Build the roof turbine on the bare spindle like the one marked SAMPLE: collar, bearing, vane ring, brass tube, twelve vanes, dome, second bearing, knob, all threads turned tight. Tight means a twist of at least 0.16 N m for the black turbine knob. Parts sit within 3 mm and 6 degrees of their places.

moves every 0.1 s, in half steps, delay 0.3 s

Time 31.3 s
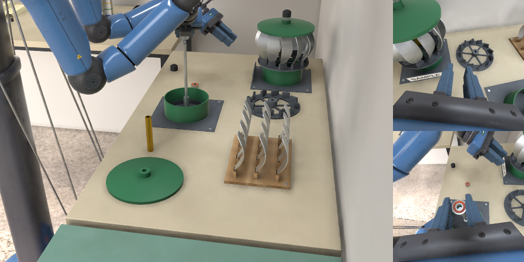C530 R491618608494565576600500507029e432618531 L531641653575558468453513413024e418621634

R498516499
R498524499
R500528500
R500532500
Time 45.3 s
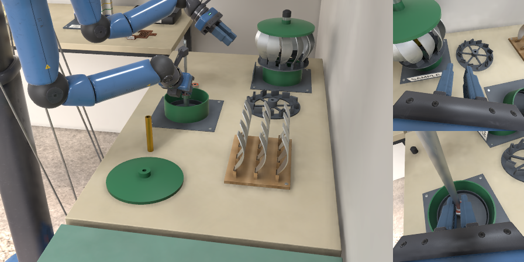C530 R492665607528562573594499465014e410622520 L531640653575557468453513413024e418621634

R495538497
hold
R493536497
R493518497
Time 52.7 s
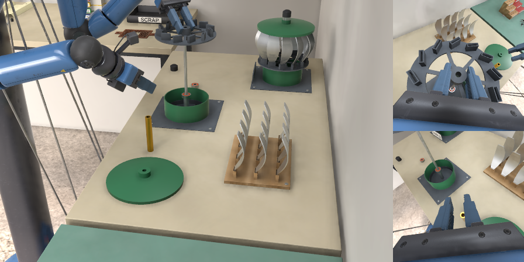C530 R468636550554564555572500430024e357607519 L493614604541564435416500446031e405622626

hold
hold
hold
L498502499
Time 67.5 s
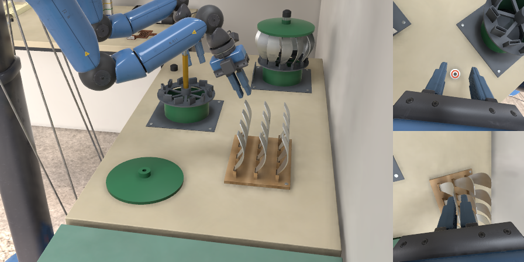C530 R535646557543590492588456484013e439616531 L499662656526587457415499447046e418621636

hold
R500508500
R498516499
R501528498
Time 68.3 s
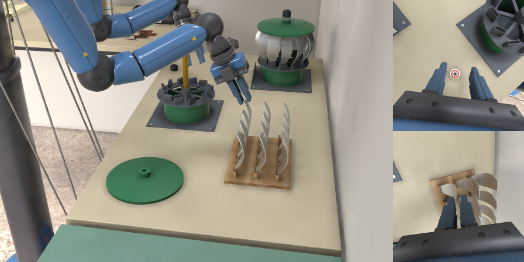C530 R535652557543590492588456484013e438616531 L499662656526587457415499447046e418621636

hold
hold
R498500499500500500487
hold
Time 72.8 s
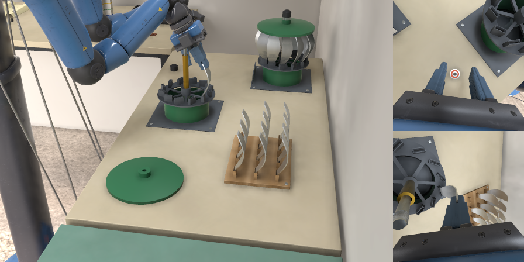C530 R507639592547588492587452485001e429617542 L499662656526587457415499447046e418621636

R513500524500464500500
R513498524500462500500
R510498525500462500500
R508500526500464500500
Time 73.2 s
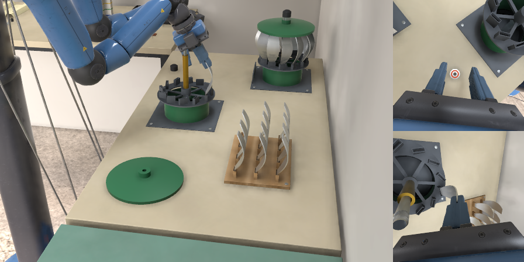C530 R509639595548588501588452502001e430617541 L499662656526587457415499447046e418621636

R507500523500468500500
R504498515503478499500
R500498509502488501512
R500500504500494500500
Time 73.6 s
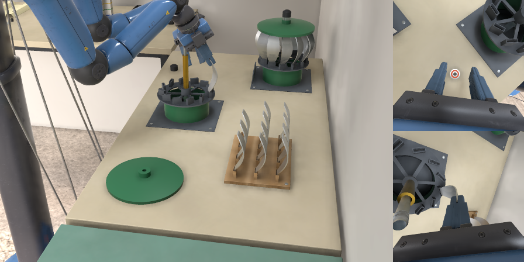C530 R512639601545588514584453527001e431616541 L499662656526587457415499447046e418621636

hold
hold
R498498499
R496492498
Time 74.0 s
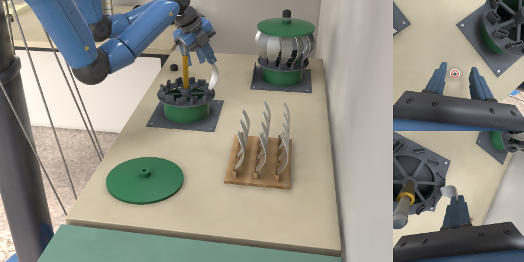C530 R512639603543588520580453536001e432616541 L499662656526587457415499447046e418621636

R494484493
R498478481500504500500
R507476466499510502500
R532490442498520504500
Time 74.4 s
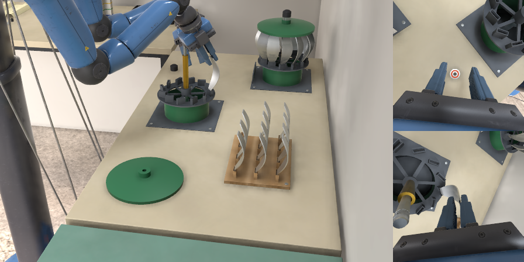C530 R512638603543588520580452536013e432616541 L499662656526587457415499447046e418621636

R556510423500528504500
R568518413500532504500
R571518412498532504500
R569518411499532502500
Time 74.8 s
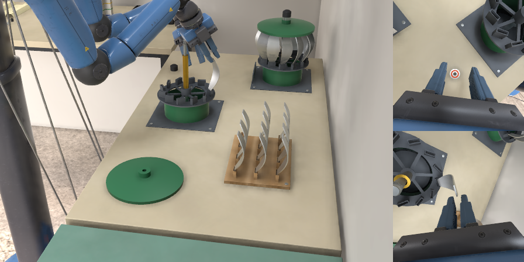C530 R515634595544589516583453530013e433616540 L499662656526586457415500447046e418621636

R568518413499532502500
R568518413498532499500
R567516414498530499500
R554522428498526499500
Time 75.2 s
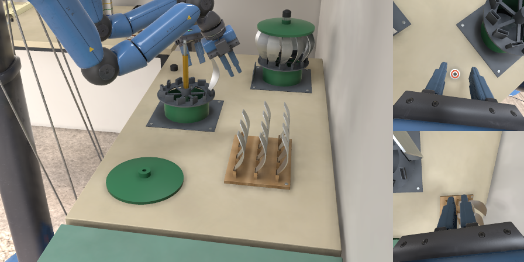C530 R529638579543590507589456511013e440614536 L499662656526587457415499447046e418621636

R541524446499520497500
R523522471501512498500
R509514491500504500500
R500508500
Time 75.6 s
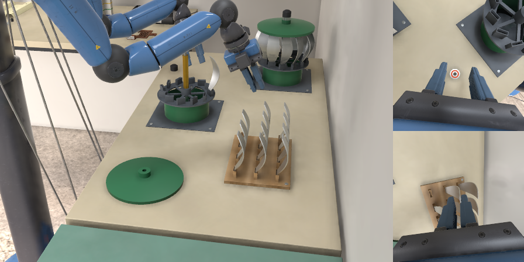C530 R544642560543590496590457490013e448612534 L499662656526587457415500447046e418621636

hold
R497500501
hold
hold
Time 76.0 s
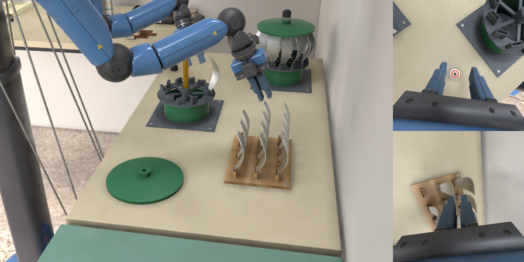C530 R548647555543590493588456484013e449611533 L499662656526587457415499447046e418621636

R498508499
R498516499
R503526499
R507532499
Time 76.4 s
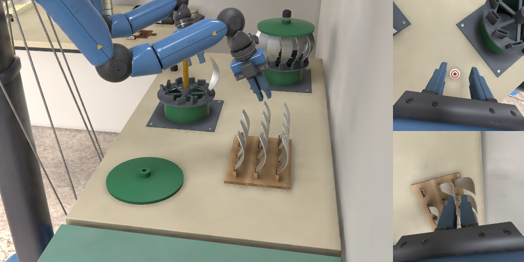C530 R548647555543590493588456484013e449611533 L499662656526587457415499447046e418621636

R507528499
R507516499
R505506498
hold
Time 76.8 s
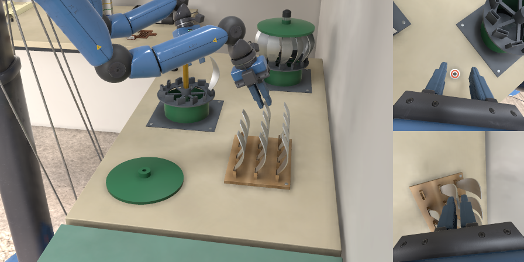C530 R549653555543590492589456484013e449611533 L499662656526587457415499447046e418621636

hold
R497500501498500499487
hold
hold
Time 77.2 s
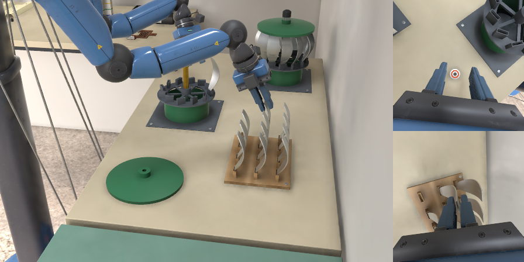C530 R550655554543590493588456484013e450611533 L499662656526587457415499447046e418621636

hold
R501498498
R501492498
R501484498
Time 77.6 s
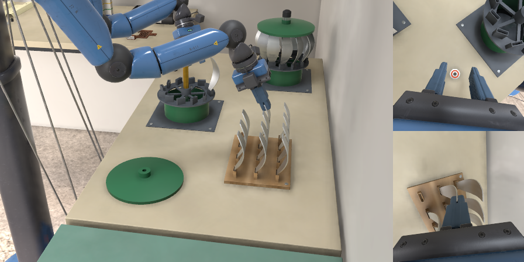C530 R550655554543590492588456484001e449611533 L499662656526587457415499447046e418621636

R500470500
R498458504
R480448519501498498500
R457448539501496498500
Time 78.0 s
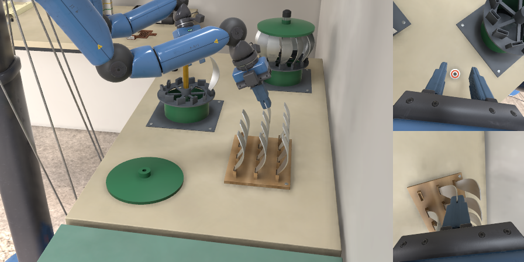C530 R550653554543590492588456484001e450611533 L499662656526587457415499447046e418621636

R437456559501496498500
R427462570499496497500
R422466571499494497500
R422466571499494497500
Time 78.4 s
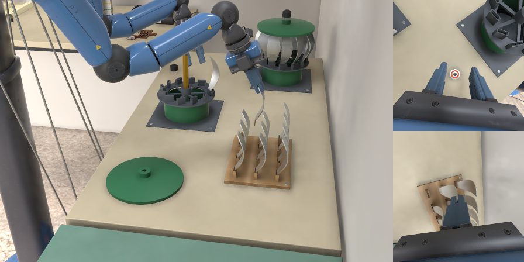C530 R544642560545589493588455486001e447612534 L499662656526587457415499447046e418621636

R424468572500494500500
R425474571500494500500
R434484564
R447496552500498500500
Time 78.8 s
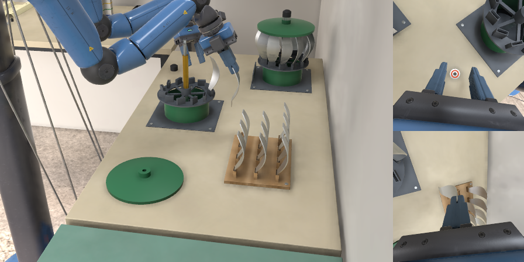C530 R526634576547588495588453490001e439615538 L499662656526587457415499447046e418621636

R458502542
R469506534500500500500
R480506524
R487504514
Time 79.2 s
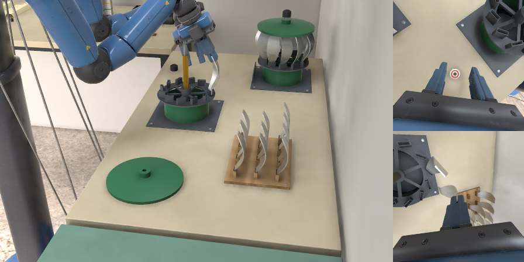C530 R512631588547588496588453492001e433616541 L499662656526587457415499447046e418621636

hold
hold
hold
R500502500
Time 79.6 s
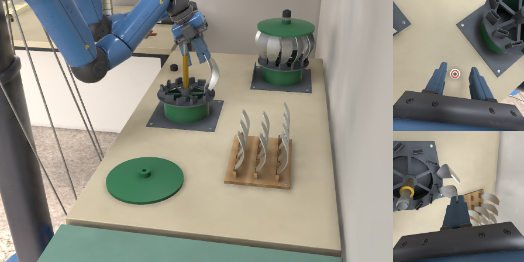C530 R508632593547588496588452492001e431616543 L499662656526587457415499447046e418621636

R500506500
R500510500
R500510500
R500516500
R500522500
R500522500
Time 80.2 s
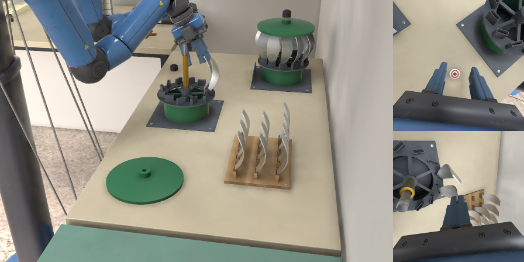C530 R508633593547588496588453492001e431616543 L499662656526587457415499447046e418621636

R500514500
R498506499
hold
hold
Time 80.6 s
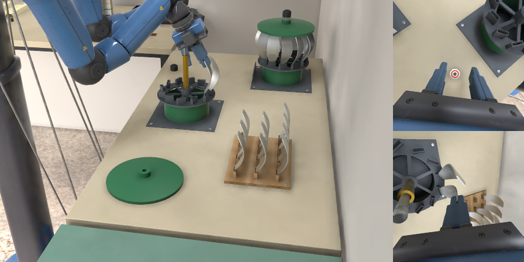C530 R508638593547588496588453492001e430617541 L499662656526587457415499447046e418621636

hold
R503500504497496501500
R505500509497488501500
R508500515500478500500
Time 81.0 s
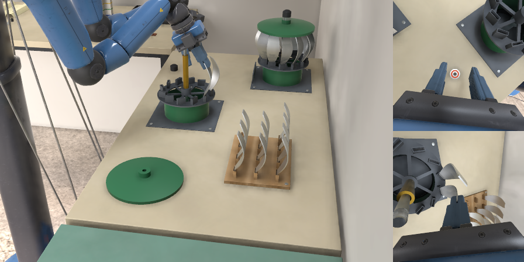C530 R508639593547588496588453492001e429617541 L499662656526587457415499447046e418621636

R513498519503468499500
R513498524500464500500
R510500525500462500500
R508500526500462500500
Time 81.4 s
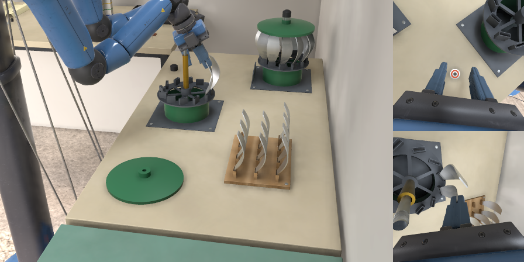C530 R509639595547588501588453503001e430617541 L499662656526587457415499447046e418621636

R507498523500466500500
R505498518500476500500
R503498512501484498512
hold
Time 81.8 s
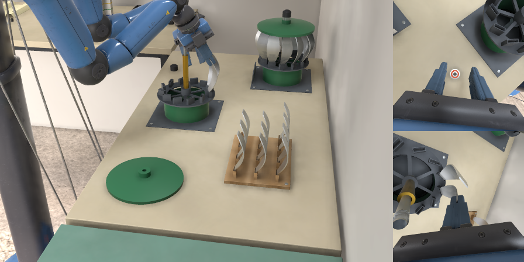C530 R511639600545588513584453525001e431616541 L499662656526587457415499447046e418621636

R499500502500498500500
hold
hold
hold
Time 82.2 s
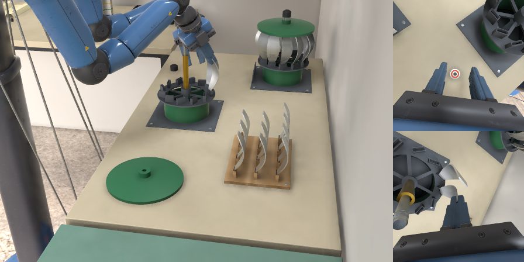C530 R512639603544588519580452536001e432616541 L499662656526587457415499447046e418621636

R498498499
R495492497
R493484492
R494478475501504503500
R499478455501512503500
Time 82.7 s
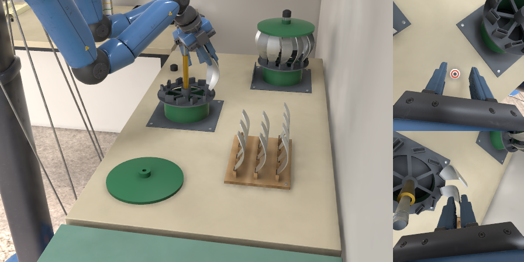C530 R512639603544588519580452537013e432616541 L499662656526587457415499447046e418621636

R515492427499520502500
R530510404498528504500
R539518394500530504500
R540518393500530504500
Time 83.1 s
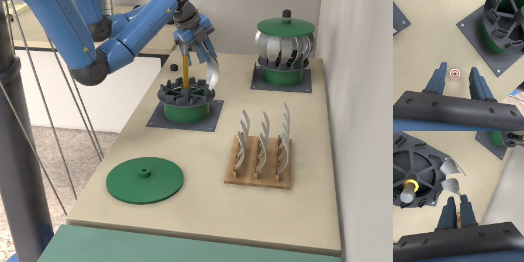C530 R511635599543588518581453534013e432617539 L499662656526586457415499447046e418621636

R537518394499532502500
R536518395497532501500
R536516395498530499500
R535516397500530500500
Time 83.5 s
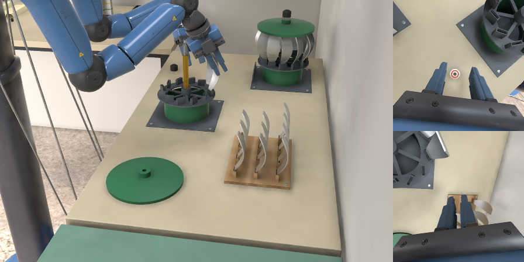C530 R518637579544590509588455517013e432618533 L499662656526587457415499447046e418621636

R532522409500528500500
R526524426498522499500
R515522459498512499500
R504516486
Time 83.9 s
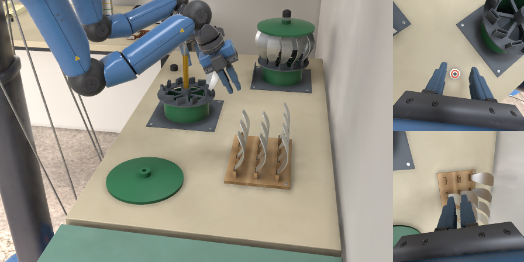C530 R527641555544590499590456496013e433618528 L499662656526586457415499447046e418621636

R500508500
hold
hold
R500500500
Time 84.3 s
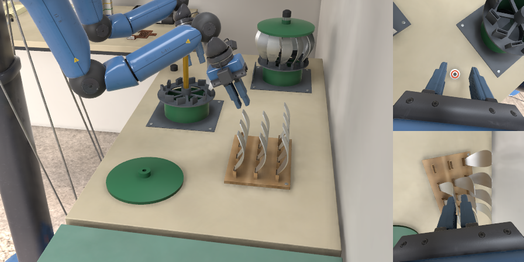C530 R532646542543590493589456484013e434618526 L499662656526587457415499447046e418621636

R500502500
R498508499
R497516501
R503526499
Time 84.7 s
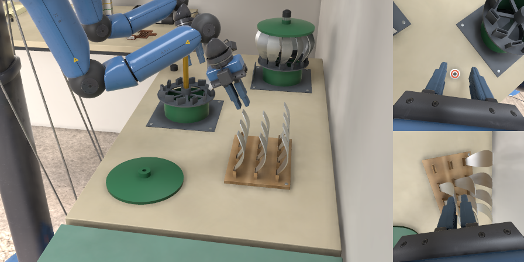C530 R532647542543590493589456484013e433618526 L499662656526587457415499447046e418621636

R505532498
R508528497
R507518499
hold
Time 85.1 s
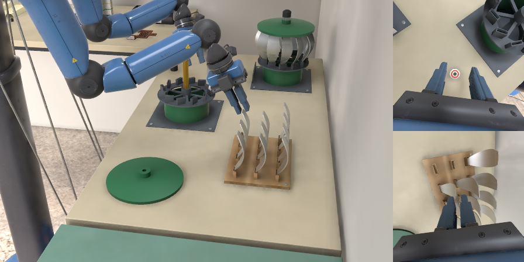C530 R532651542543590492589456484013e433619525 L499662656526587457415499447046e418621636

R500502500
R500500500501500498487
hold
hold
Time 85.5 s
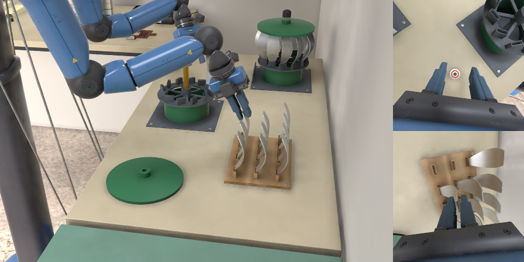C530 R534655542543590493589456484013e433618525 L499662656526587457415499447046e418621636

hold
hold
hold
R500498500
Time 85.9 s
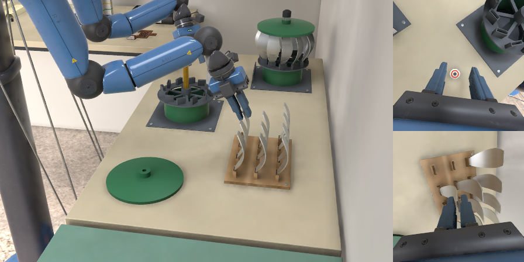C530 R534655542544590493588456484006e433619525 L499662656526587457415499447046e418621636

R500492500
R501484498
R501472498
R498458504
R488448525498498499500
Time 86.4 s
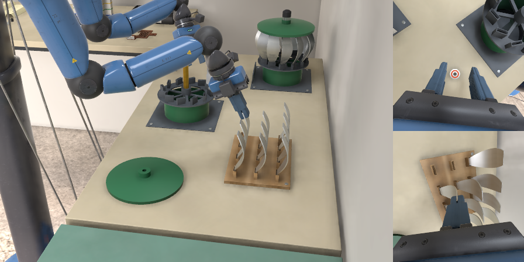C530 R534654542544590493588456484001e433619525 L499662656526587457415499447046e418621636

R475446552
R464454576499496497500
R455462590499494497500
R451466594499494497500
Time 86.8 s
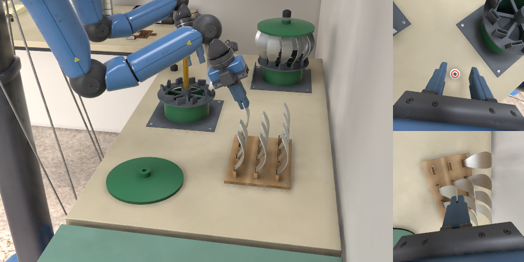C530 R533647543544590493588456484001e434618526 L499662656526587457415499447046e418621636

R453468595501496498500
R454470593501496498500
R455472591501494498500
R462484581
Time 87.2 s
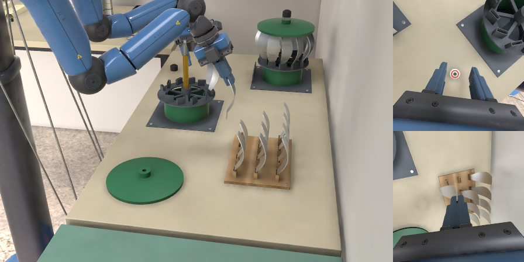C530 R523637563546589494588454489001e432618531 L499662656526587457415499447046e418621636

R468496567500498500500
R477502553
R483504541
R487504527
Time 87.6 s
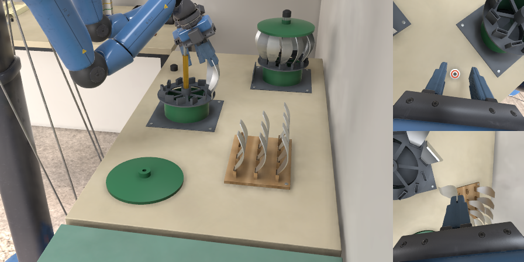C530 R513631582547588495588452491001e431617539 L499662656526587457415499447046e418621636

R492502516
R497502507
hold
hold
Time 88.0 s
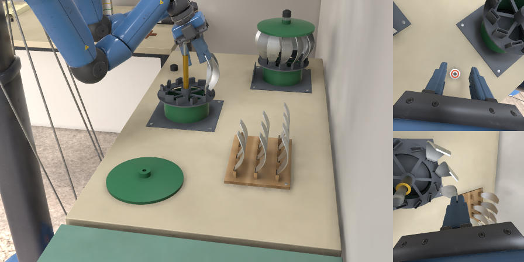C530 R508632592547588495587452492001e431616543 L499662656526587457415499447046e418621636

hold
R501502498
R500506500502500501500
R500508500
R500510500
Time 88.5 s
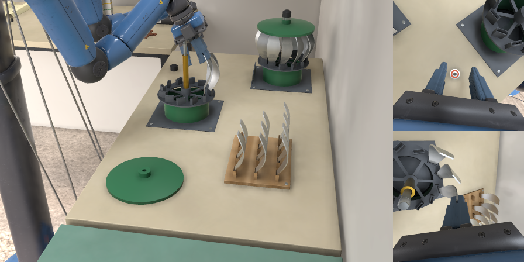C530 R508632593547588495588452491001e431616543 L499662656526587457415499447046e418621636

R500516500
R500522500
R500520500
R500514500
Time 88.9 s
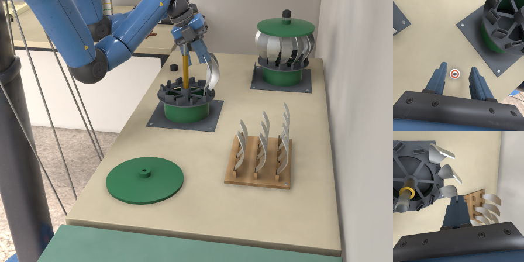C530 R508634593547588496588453491001e430616542 L499662656526587457415499447046e418621636

R498508499
hold
hold
R503500504500494500500
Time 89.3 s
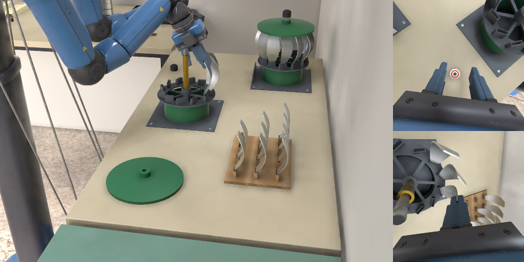C530 R508638593547588496588453491001e430617541 L499662656526587457415499447046e418621636

R506500507500488500500
R508498515500478500500
R512498521500468500500
R513500524500462500500
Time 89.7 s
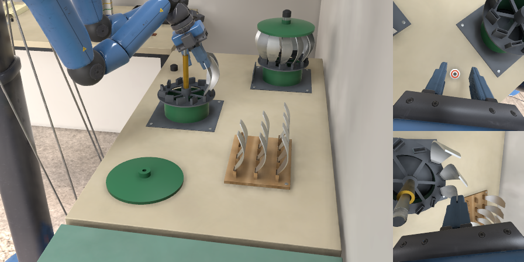C530 R508639593547588497588453493001e429617541 L499662656526587457415499447046e418621636

R512500526500462500500
R510500527501462498500
R506498525501464498500
R502498519500474500500
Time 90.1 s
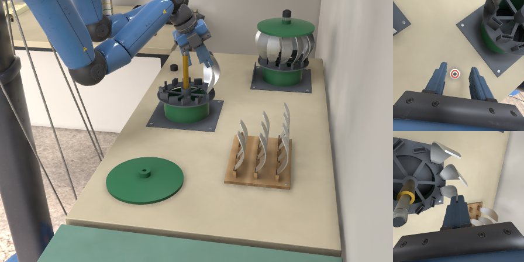C530 R511639597547588507587453512001e430617541 L499662656526587457415499447046e418621636

R503500512500484500512
R502500505500492500500
hold
hold
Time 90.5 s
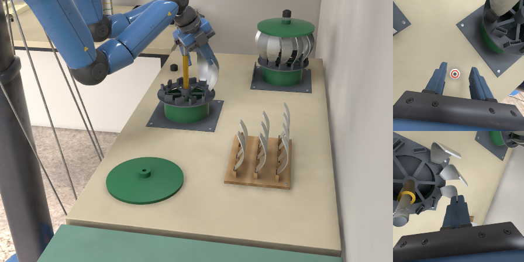C530 R512639602544588519581452534001e432616541 L499662656526587457415499447046e418621636

hold
hold
R498498499
R496492498
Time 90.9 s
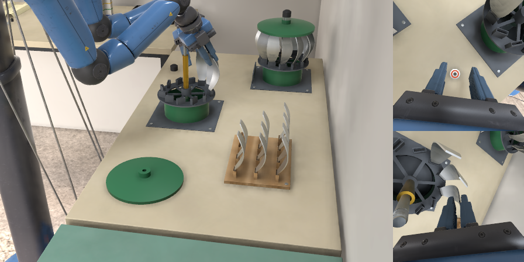C530 R512639603543588520580452537013e432616541 L499662656526587457415499447046e418621636

R495486496
R498478486500502500500
R507474472499508502500
R535488450500516504500
R564508431500522504500
